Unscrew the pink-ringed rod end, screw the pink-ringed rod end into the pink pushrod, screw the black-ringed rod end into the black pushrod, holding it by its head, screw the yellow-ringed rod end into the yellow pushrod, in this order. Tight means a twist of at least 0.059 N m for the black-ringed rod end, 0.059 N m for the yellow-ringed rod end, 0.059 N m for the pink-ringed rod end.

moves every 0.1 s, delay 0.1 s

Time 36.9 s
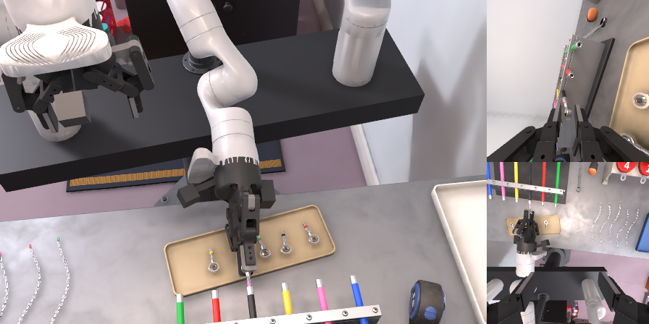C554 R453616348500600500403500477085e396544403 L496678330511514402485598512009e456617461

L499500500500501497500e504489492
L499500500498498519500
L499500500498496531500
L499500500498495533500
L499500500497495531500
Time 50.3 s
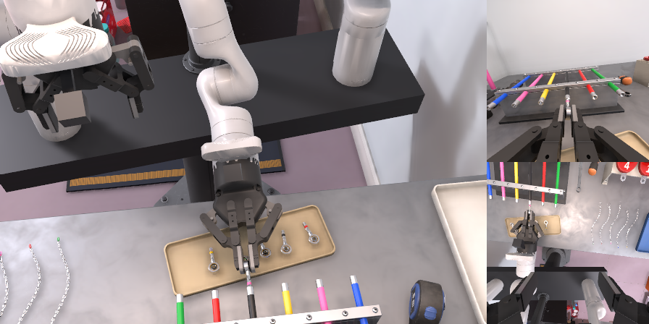C554 R453616348500600500403500477085e396544403 L496678331511513402401498489009e475592429

L500501499497495537500e537487447
L500501499497495536500e538493449
L500501499497495535500e537499452
L500501499497496532500e535503456
L500500499497497529500e527505467
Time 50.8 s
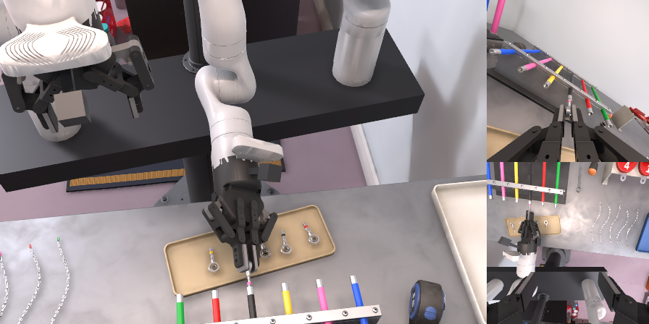C554 R453616348500600500403500477085e396544403 L496678331511514402427434482009e495589403

L500500499498497528500e517504480
L500500499498496527500
L500500499498496527500
L500500499497496528500
L500500499497496526516
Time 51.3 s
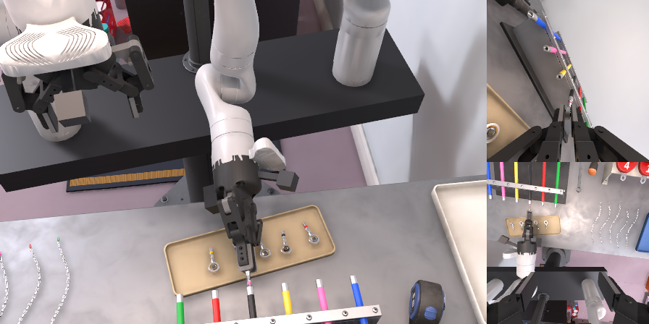C554 R453616348500600500403500477085e396544403 L496678331511514402473405483009e502591395

L500500499498497522500
L500500499499498515500
hold
hold
hold
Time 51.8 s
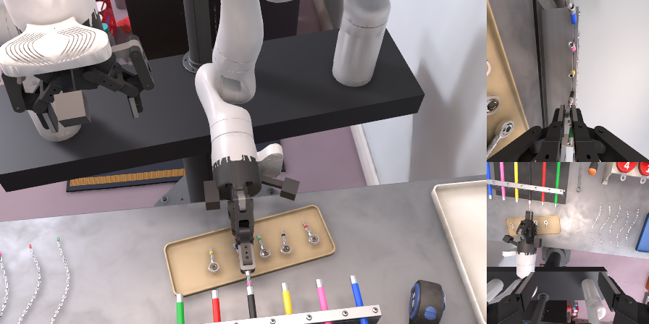C554 R453616348500600500403500477085e396544403 L496678331511514402502401486018e504592393

hold
hold
hold
L500501500501503484500e484495517
L500501500503505468500e468490536
L499499501503505464500e464491544
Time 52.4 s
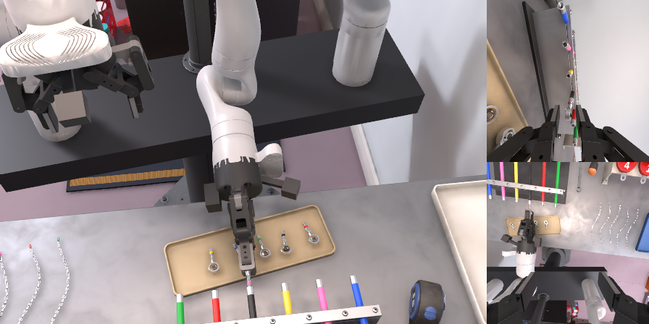C554 R453616348500600500403500477085e396544403 L496679331510514401478404484025e497590400

L500499501503504464500e465495545
L500499501503504464500e466499546
L500500501504505464500e466503547
L500500501504505464500e467508547
L500500501503504463500e468513548
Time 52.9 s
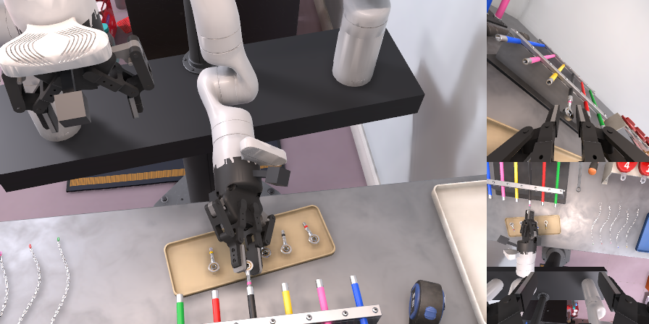C554 R453616348500600500403500477085e396544402 L496678331510514401421441484025e478591424

L500500501503504463500e468519550
L500500501504505464500e469524551
L500500501503505466500e473528548
L500499501503504468500e479527539
L499499501503504469500
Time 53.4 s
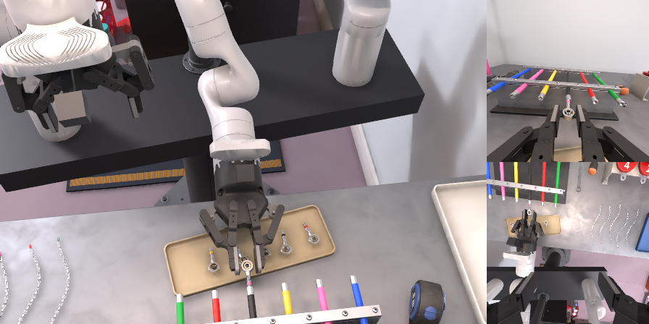C554 R453616348500600500403500477085e396544403 L496678331510514401401504490025e463604448

L500499501502504469500
L500501501502504469500
L500501501503504469500
L500500500503504468500
L500500500503505468500
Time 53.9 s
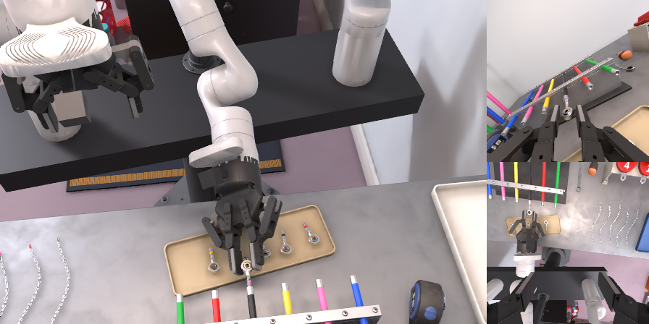C554 R453616348500600500403500477085e396544403 L496678331511514402421561500025e458613458

L499500500503504471500e496512511
L500500500502503474500e498506505
L500500500502504477500e499503502
L500500500502503478484e500500500
L500500500502503478500e501498498
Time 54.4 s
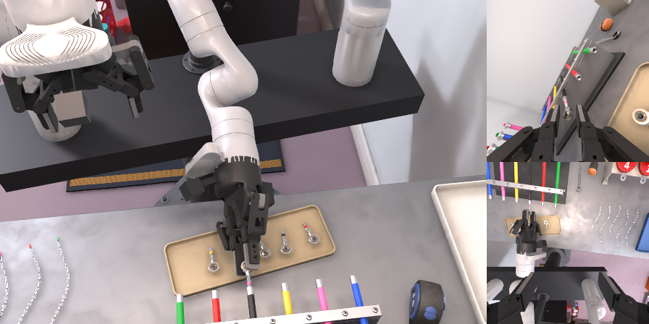C554 R453616348500600500403500477085e396544403 L496678331510514402460591509025e456616461

L500500500502503478500e500500500
L501500500502503478500e500499499
L499500500502503479500e501497498
L500500500500501495500e501497497
L500500500499498513497e502493494
